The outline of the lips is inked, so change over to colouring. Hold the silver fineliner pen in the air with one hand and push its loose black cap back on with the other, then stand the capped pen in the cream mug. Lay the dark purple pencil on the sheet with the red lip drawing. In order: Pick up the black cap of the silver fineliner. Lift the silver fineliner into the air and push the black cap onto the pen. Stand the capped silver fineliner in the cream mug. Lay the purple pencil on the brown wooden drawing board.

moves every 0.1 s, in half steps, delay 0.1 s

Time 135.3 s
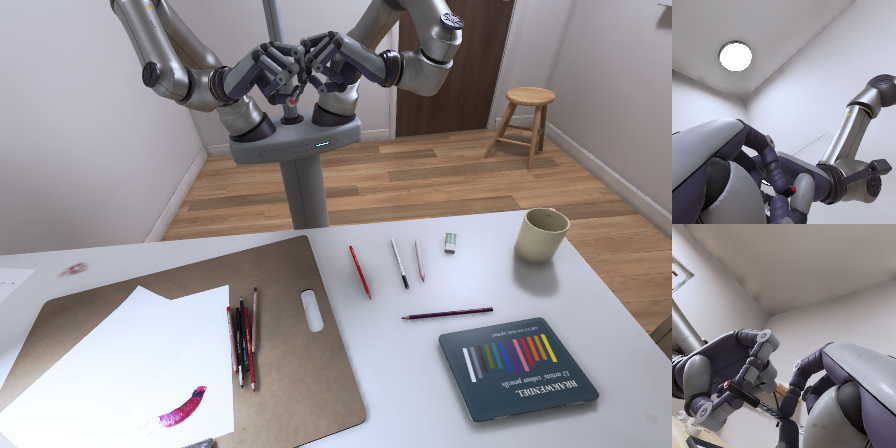C540 R486546402584544467537411474000t516541613i524558614m505532578r489528571 L483547417410541487539590518000t517459613i524443613m506468579r489472570

Rt505520485i499483485 L499500494t504479484i499516488
L500500492
Rt505520485 L500500492
L500500490
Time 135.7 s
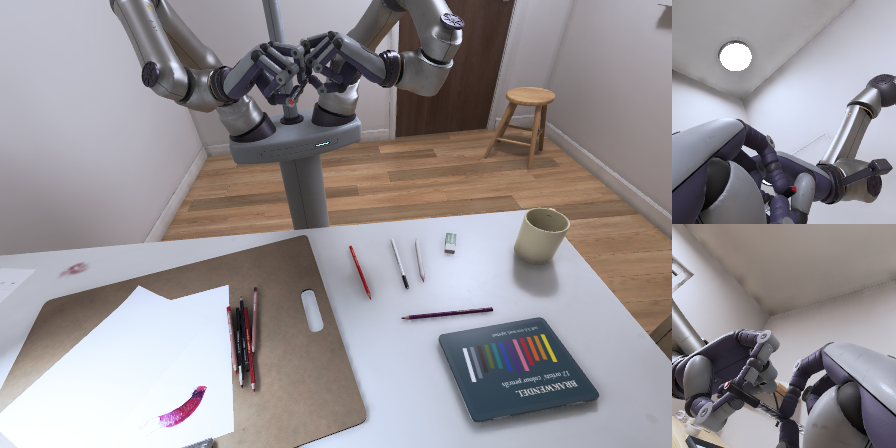C540 R486547402583544467537411474000t516542613i524558614m505532578r489528571 L483547416410541487539590517000t517459614i524443613m505468579r489472570

L498500489
L500500490
R502500509 L500500490
hold
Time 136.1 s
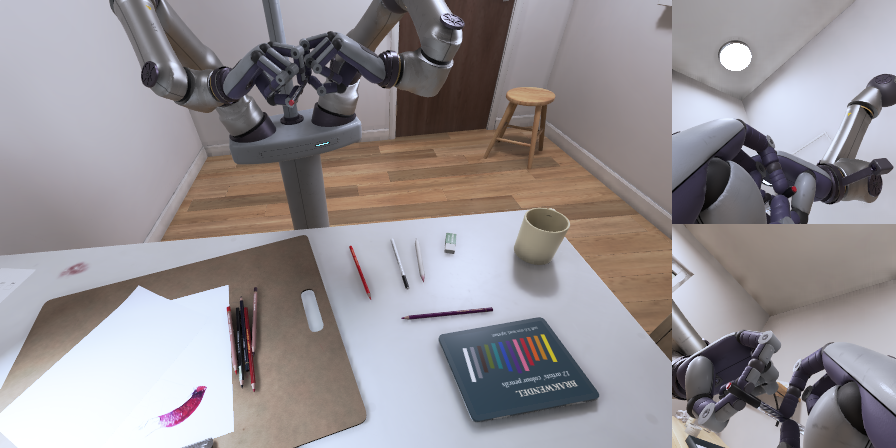C540 R486546401583544467537411473000t515542613i524558614m505532578r489528571 L483547415410541487539590517000t517459614i524443613m506468579r489472570

hold
hold
Rt503511493i499491493 L500500498t502481486i499513491m500500499
Rt501500500i500499500 L503500505t502484488i499511493
Rt500499500i500501500 L502500509t502486489i499509494
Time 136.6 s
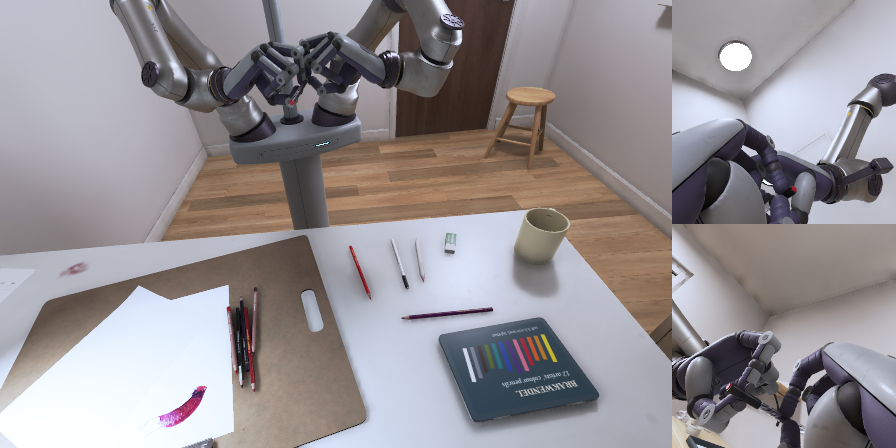C540 R486546402584544467537411474000t515542614i524558614m505532578r489528571 L483547416410541486539590517000t517459614i524443614m506468578r489472570

Rt500498500i500502500 L502500509t502487490i500508495
Rt499497501i500503500 Lt501489492i499506497
Rt499497501i500503500 L504502501t501493494i500503500m500501499r500501498
R496498501t501495499i501507500m500501508r500500507 L518510494t501495496i500501500r500500499
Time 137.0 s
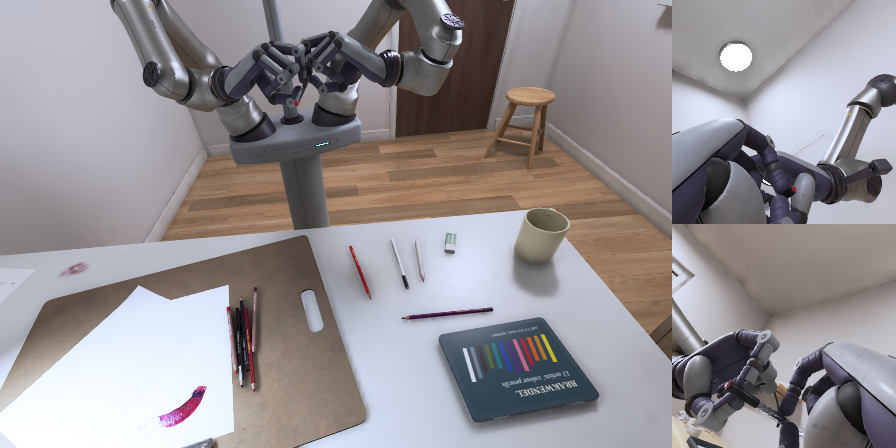C540 R486546402584544467537411474000t514538615i524561614m505532578r489528571 L484547417410541487539590518000t516459614i524443614m506468578r489472570

R489494504t502497499m500501513r500501510 L540518486502500500500m500500501
R482490506t503498499m500503515r500503512 L563524477509492504500i500502499r500499502
R477488509m500503512r500502510 L576524470517484508500i500503499m500499502
R475488509t501500499m500503508r500502508 L575516470522478511500
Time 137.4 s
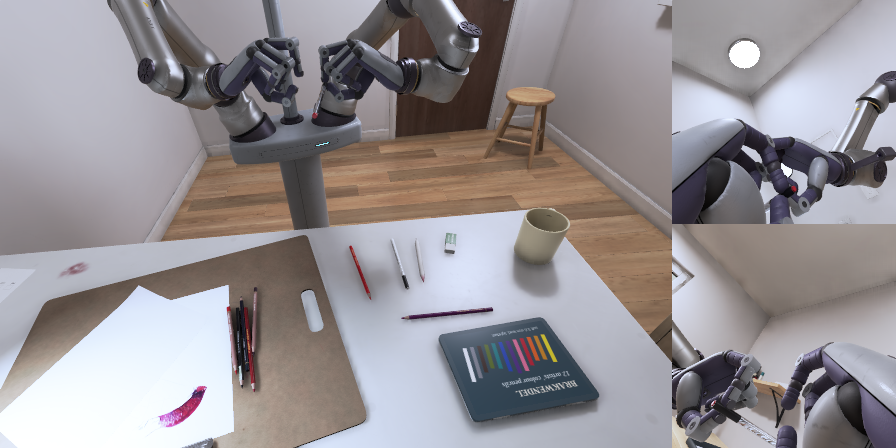C540 R483545404584544467537411474000t517535613i524566614m506534594r489530583 L496551412410540484535590526000t517459613i524441615m505468579r489472571

R474488508 L563508473524474514500
R475490509 L556504478524474514500m500500501
R474490506500502500500m500501501 L556506478526474512500
R472492504 L557504476524476512500
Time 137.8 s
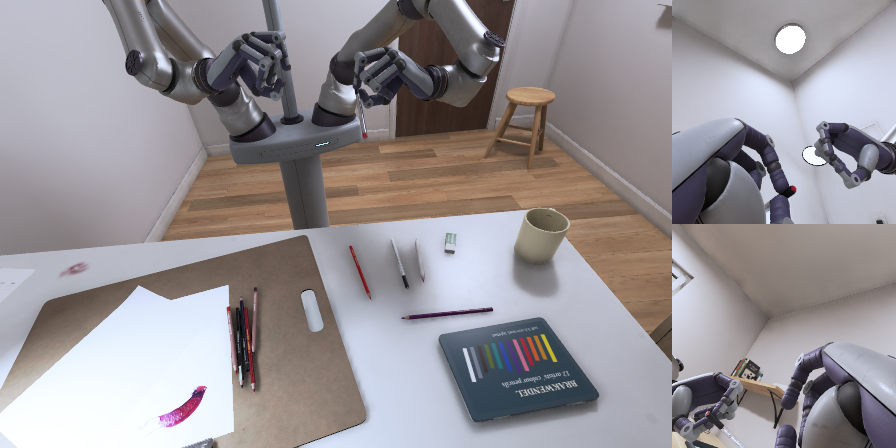C540 R477542405583544466536411474000t517535613i524567614m506536598r489530588 L509552406410535474519586548000t517459613i524442615m506468580r489472571

R473494502500502500500 L556504478524476512500
R473496502 L557504476526474512500
R473496502500502500500 L554502477524474512500i500503498
R471498500502504500500 L556504478524474512500
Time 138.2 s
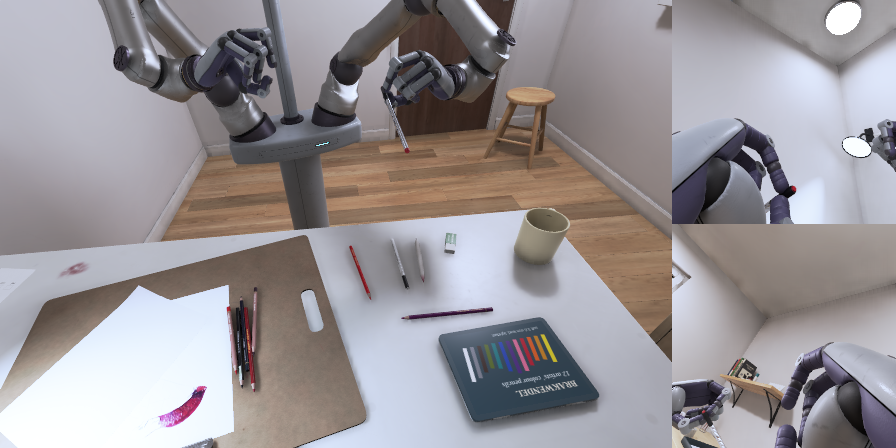C540 R471541406583544465536411473000t517535613i524567614m505537598r489530588 L522553401413533464501576565000t517459613i524442615m506468580r489472571

R472498498500504500500 L556506478524474512500i500504498
R472500498500504500500 L556506478524474512500i500503499
R472500498500504502500 L556506478524474512500m500500499
R472498498500504502500 L559508476524474512500
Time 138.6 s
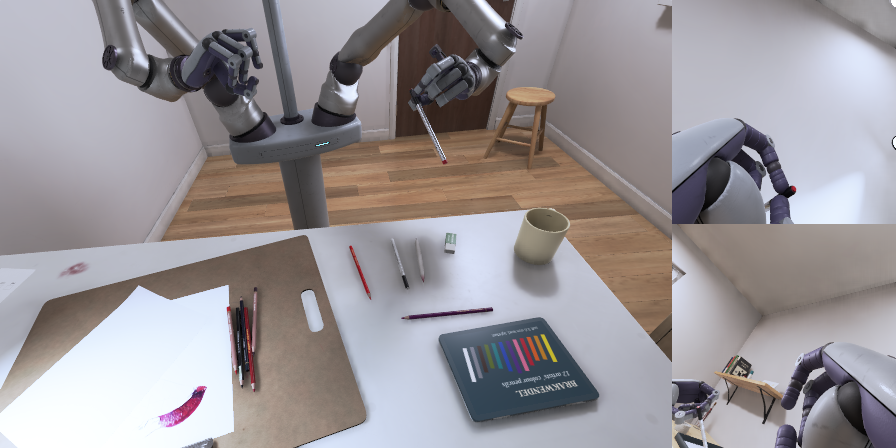C540 R465541406582544463535411472000t517535613i524567614m506537598r489530588 L533554396417532455484564575000t517459613i524442614m505468580r489472571

R472500498500504500500 L557510476524476512500
R470500497 L557510476524474512500t501494495i500504498
R472500498500504500500 L557512476524474512500t501493495i499505498
R472500498 L559514474524474512500t501492494i499506497r500500499
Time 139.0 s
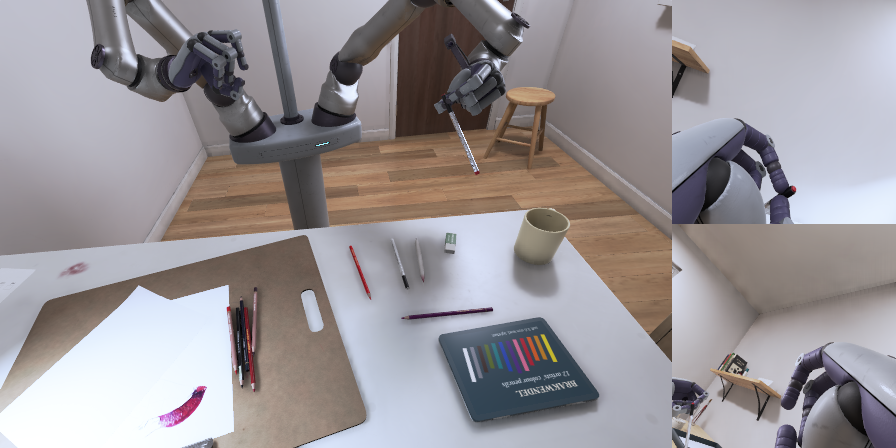C540 R459541405581544461535411471000t517535613i524567614m505537598r489530588 L546556390423534446464547581000t517459613i524442614m506468579r489472571

R472500498500504500500 L559516474524474512500t501491494
R472500498 L559518474526474512500
R472500498500504500500 L559522474526474512500t502491494
R472500498500504500500 L560524472524474512500
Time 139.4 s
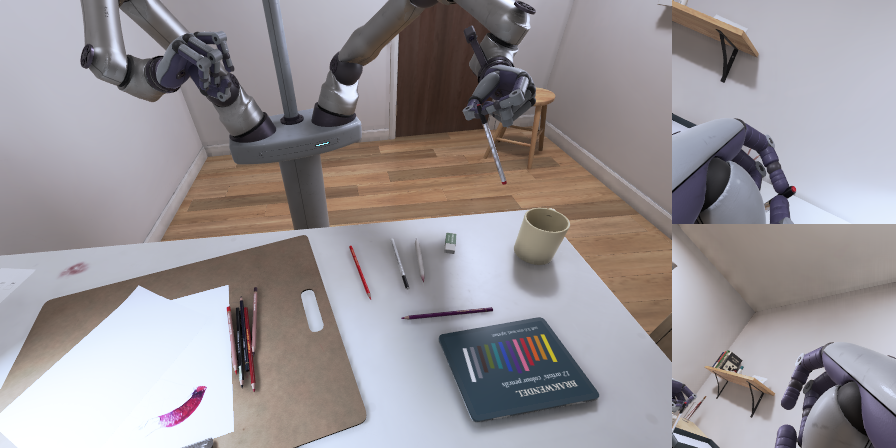C540 R452541404579544458534411470000t517535613i524567614m505537598r489530588 L561561383431539439443524579000t517459613i524442614m505468579r489472571

R472500498500504500500 L562526471524474512500
R472500496 L564528471524474512500
R472500498500504500500 L564528471524474510500
R470500497 L562528469524474510500
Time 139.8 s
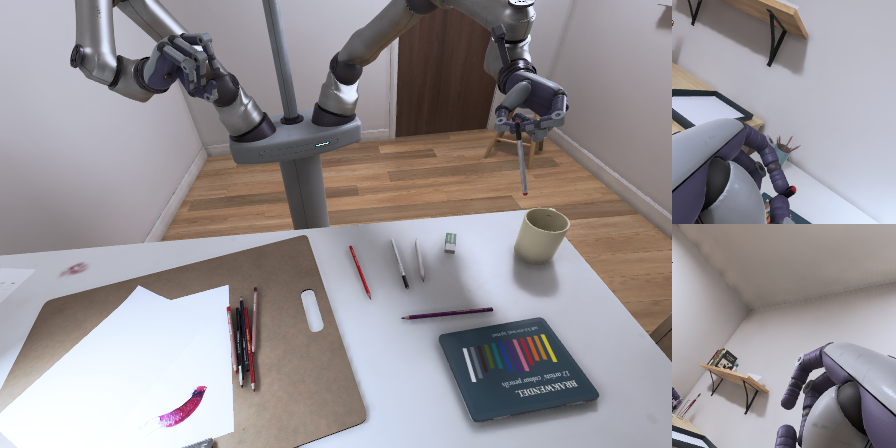C540 R445541404578544456533411469000t517535613i524567614m506537598r489530588 L575568377439545434428504569000t517459613i524442614m506468579r489472570

R472500498500504500500 L560528470524476512500
R474500498 L558528472522476511500
R478500499500502500500 L551526475521478509500
R482500498500502500500 L539522480517482506500
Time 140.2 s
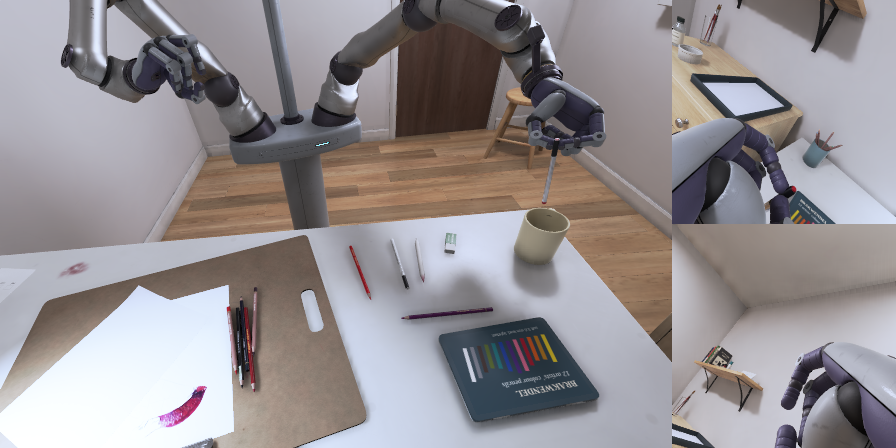C540 R440541404577544454532411469000t517535613i524567614m505537598r489530588 L588574371447551433418487555000t517459613i524442614m505468579r489472570

R488500497500502500500 L528518486511488505500
R494500499 L514508491505494503500t502492494m500500499
R498500500 Lt501494496i500503499
L500500500t501495496i500502499
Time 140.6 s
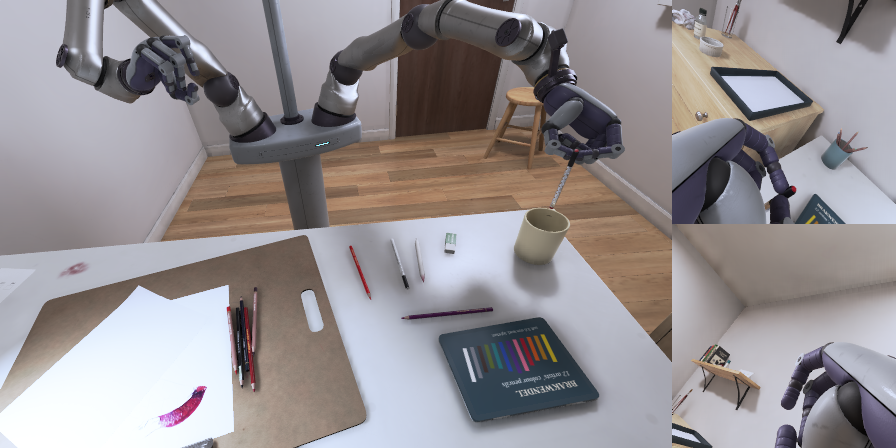C540 R438541403577544453532411468000t517535613i524567614m505537598r489530588 L592576369449554433415482550000t517459613i524442614m505468579r489472570

Lm500500501
Lr500500501
Li500503499m500500502
L502506502502498498500
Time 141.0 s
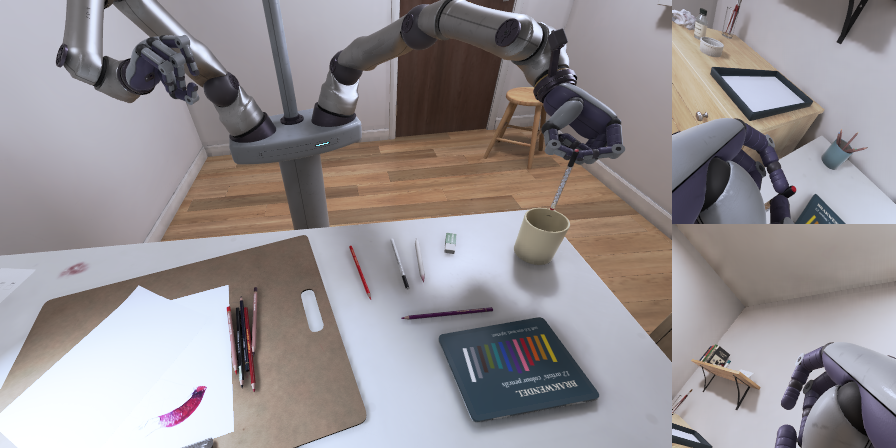C540 R438541403577544453532411468000t517535613i524567614m505537598r489530588 L592576369449554433415482550000t517459613i524442614m505468579r489472571

L503518503507498495500
L503536503507500495500
L502558500505500497500
L502570500
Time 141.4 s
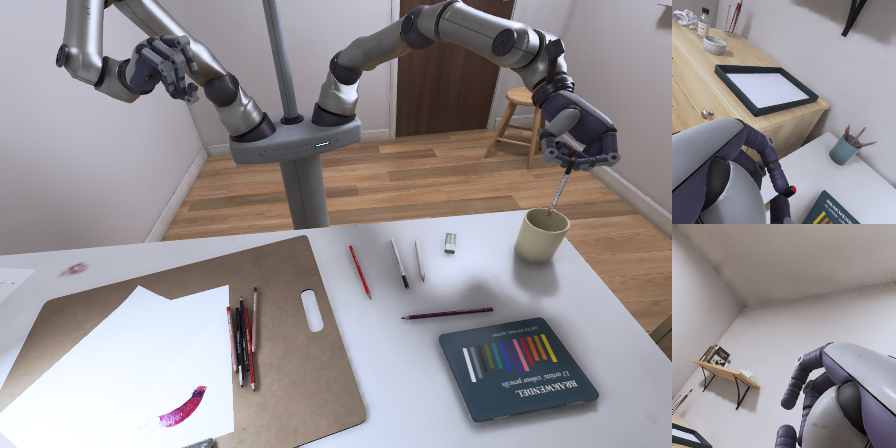C540 R438541403577544453532411468000t517535613i524567614m505537598r489530588 L593584370451558435414482548000t517459613i524442614m506468580r489472571

L500576500
L502574502
L502572502
L500558500
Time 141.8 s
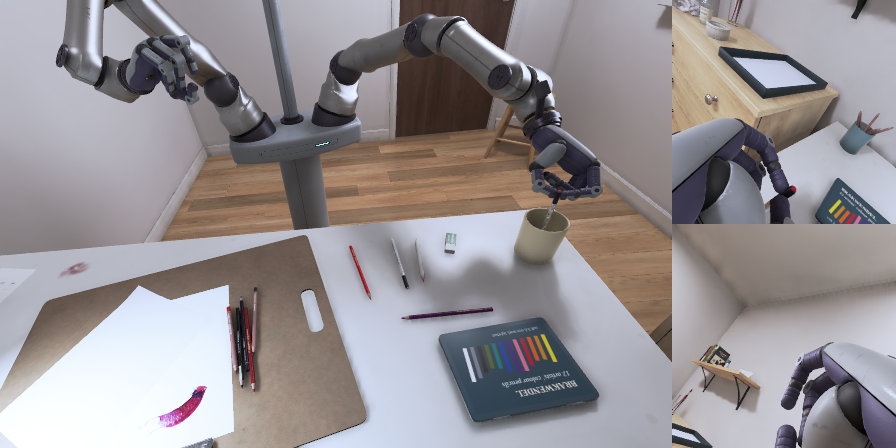C540 R438541403577544453532411468000t517535613i524567614m506537598r489530588 L593600370451558435414483548000t517459613i524442614m506468580r489472571

L500544500
L500520500
L500508500
L500500500
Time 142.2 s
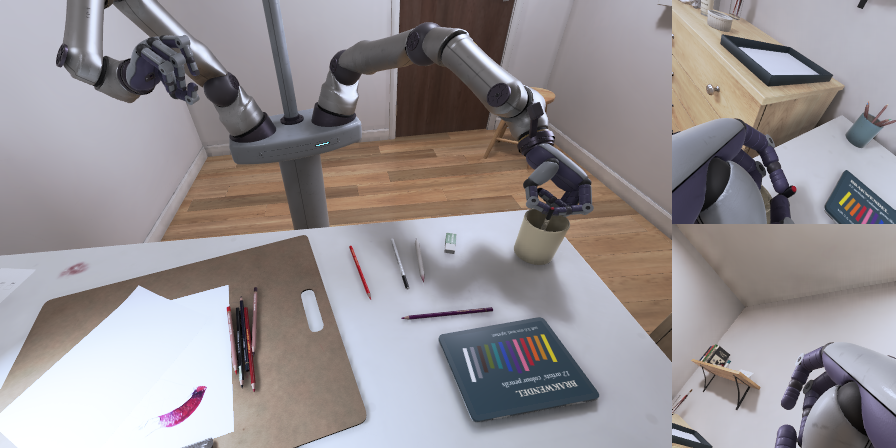C540 R438541403577544453532411468000t517535613i524567614m505537598r489530588 L593606370451558435414482548000t517459613i524442614m506468580r489472571

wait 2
Lt501497498i500501499
Lt501500500i500499500
Lt500501500
Lt500502500i500498500
Lt500503501i500498500
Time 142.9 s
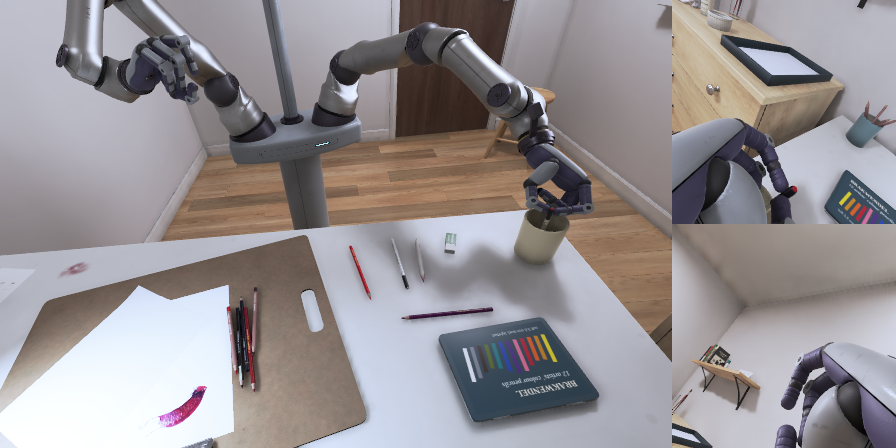C540 R438541403577544453532411468000t517535613i524567614m506537598r489530588 L593606370451558435414482548000t517460614i524441614m505468580r489472571

Lt500503500i500497500
Lt500508500i501491500m500499507r500500507
Lt500510500i501486500m500498510r500499510
Lt500510501i501486500m500497510r500499512
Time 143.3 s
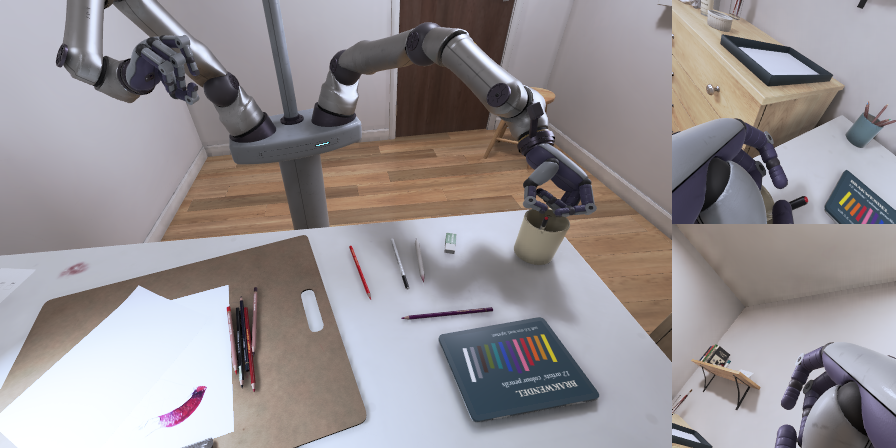C540 R438541403577544453532411468000t517535613i524567614m505537598r489530588 L593606370451558435414482548002t517468614i525432614m505467586r489472577

Lt500507501m500497510r500498510
Lt500503500m500498509r500498507
hold
Lm500499504r500499502
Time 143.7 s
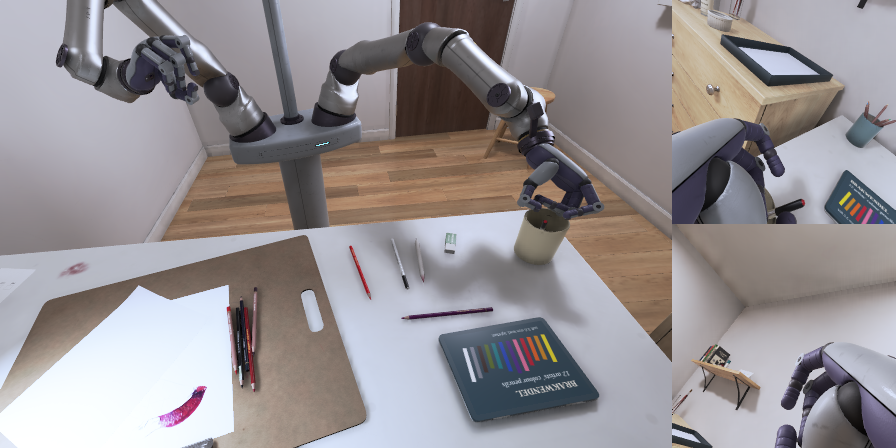C540 R438541403577544453532411468000t517535613i524567614m505537598r489530588 L593606370451558435414482548014t517474614i525423614m506464597r489470587

hold
L503490505
L506470510
L504448526
L499432549
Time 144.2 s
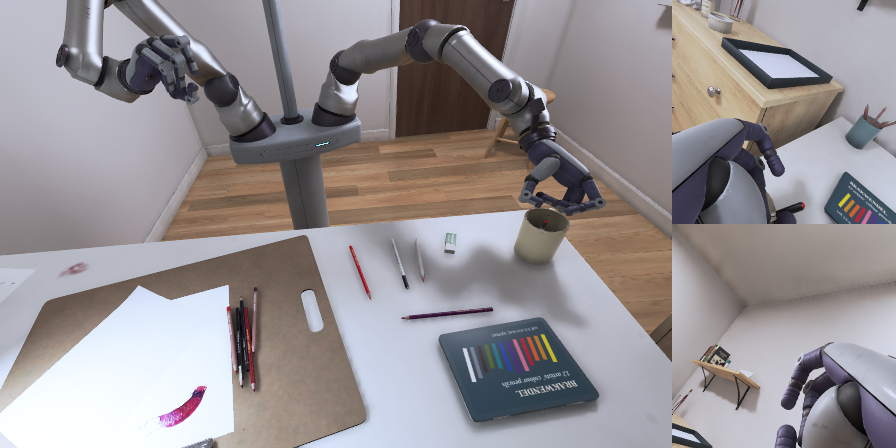C540 R438541403577544453532411468000t517535613i524567614m506537598r489530588 L594601372451558435414482548014t517474614i525423614m506464599r489469588

L491434557503504495500
L481456547509512486500
L475476529514518476500
L477494511516520475500
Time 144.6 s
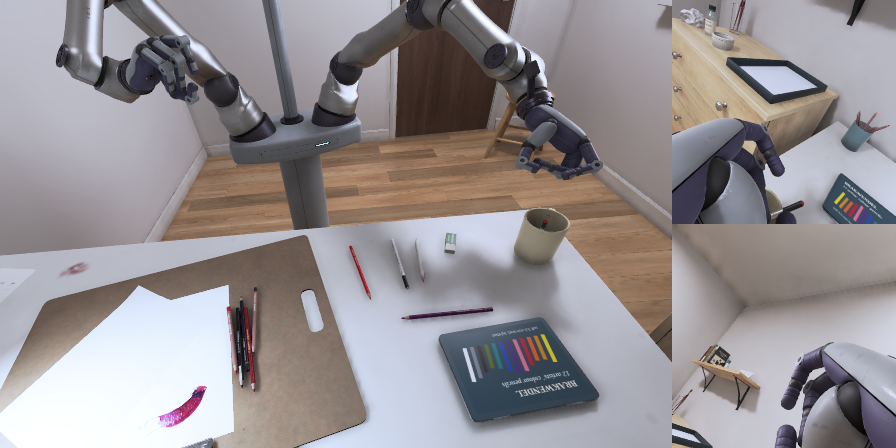C540 R438541403577544454532411468000t517535613i524567614m505537598r489530588 L591590383453564440416487552014t517474614i525423614m506464599r489469588

L478502497514520473500
L480508489514518473500
L479510485514518473500
L479510483512520474500
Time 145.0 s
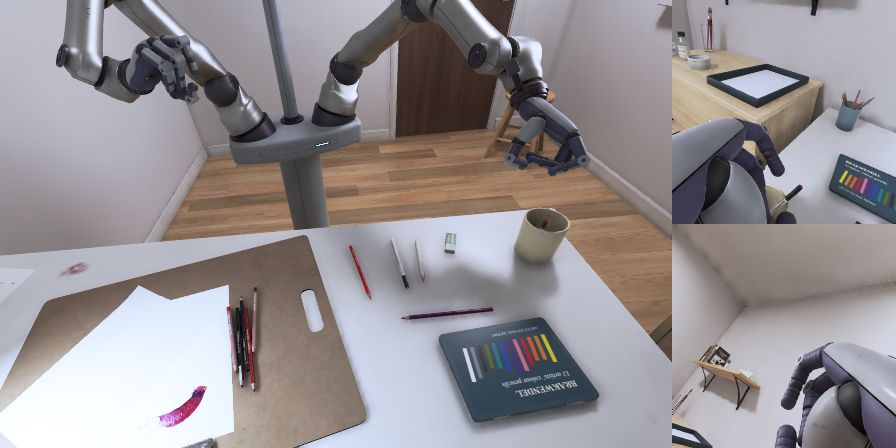C540 R438541403577544453532411468000t517535613i524567614m506537598r489530588 L587591383460579454423497563014t517474614i525423614m505464599r489469588

L482510481510520474500
L480508479511518472500
L478510479511520472500
L478508479511520472500
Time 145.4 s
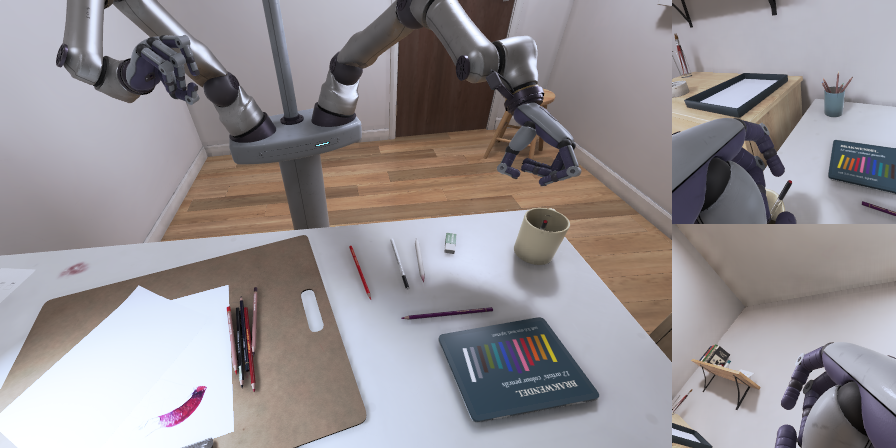C540 R438541403577544453532411468000t517535613i524567614m505537598r489530588 L583593379472590467433507574014t517474614i525423614m505464599r489469588

L478508479511520472500
L477506476509518471500
L475510474509520471500
L473508473507520471500
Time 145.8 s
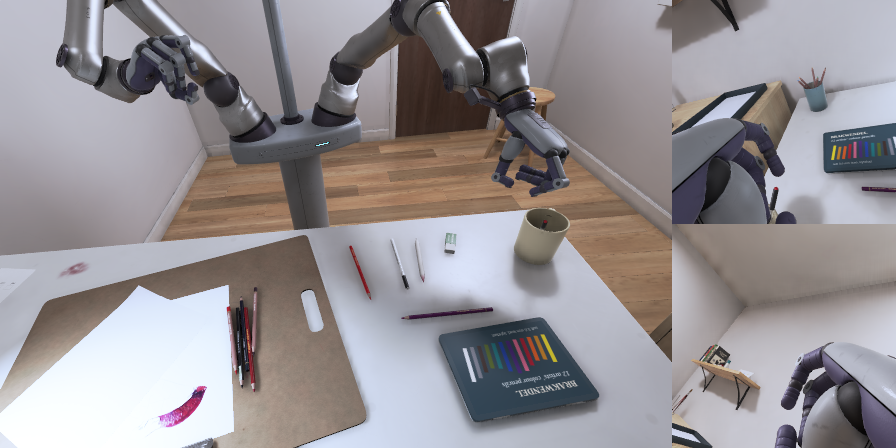C540 R438541403577544453532411468000t517535613i524567614m506537598r489530588 L579596375488597477447514584014t517474614i525423614m505464599r489469588

L473508475507520471500
L469508475507520471500
L469510473506520473500
L467510472504520472500
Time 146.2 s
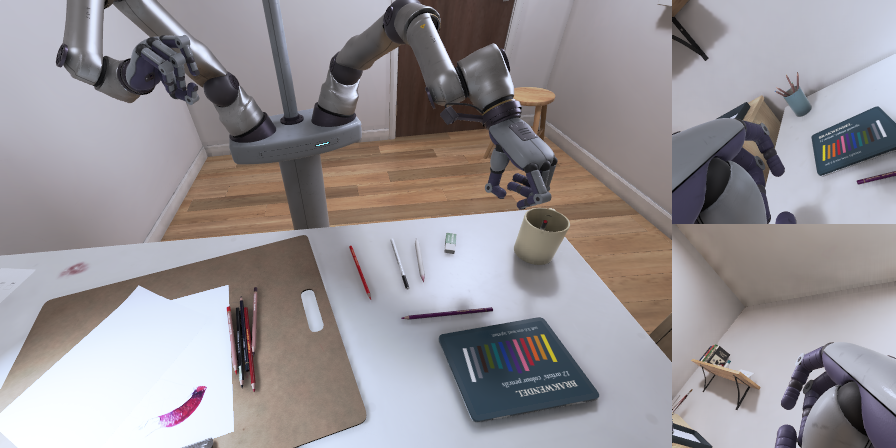C540 R438541403577544453532411468000t517535613i524567614m506537598r489530588 L573597369507598483465518592014t517474614i525423614m505464599r489469588

L465510474505520470500
L461510473505522470500
L459510472502522472500
L459514472502520472500
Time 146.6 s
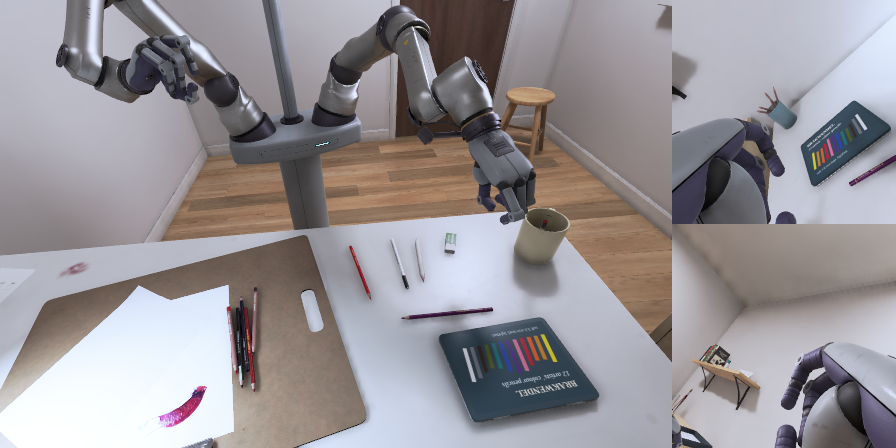C540 R438541403577544453532411468000t517535613i524567614m506537598r489530588 L567599364524596484482520596014t517474614i525423614m506464599r489469588

L455516471502520472500
L451516471500522473500
L449518470500522473500
L447524470500522473500
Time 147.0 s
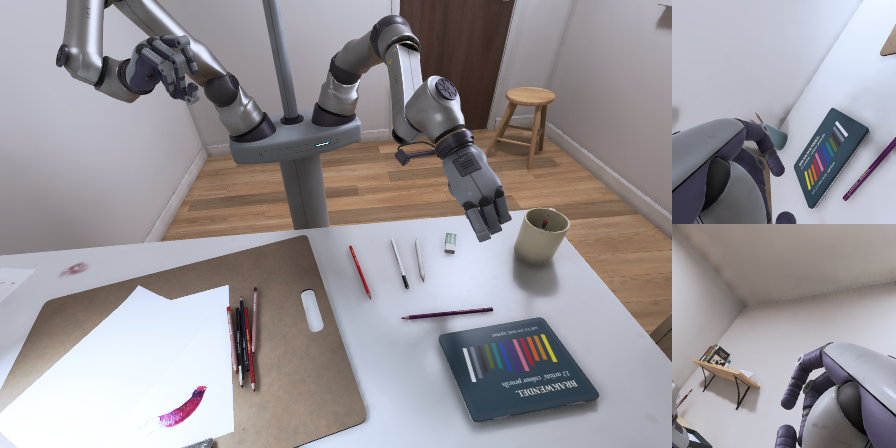C540 R438541403577544453532411468000t517535613i524567614m505537598r489530588 L558602358541589480502521598014t517474614i525423614m506464599r489469588

L443528469498524471500
L441534470498524471500
L438550467500522473500
L442570464499520477500
